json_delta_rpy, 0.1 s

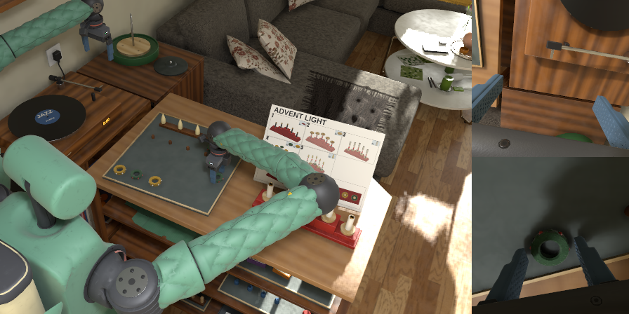R 751 -80 30, 0 0 -100, 100 3 0, 57. L 860 546 290, 0 0 -100, 0 100 0, 110. Camera -399 -708 1361, 66 32 -69, 49 -87 6

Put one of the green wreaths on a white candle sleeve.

{"right": {"position": {"x": 0.1, "y": 0.6, "z": -1.5}}, "left": {"position": {"x": 0.1, "y": -0.3, "z": 0.0}}}
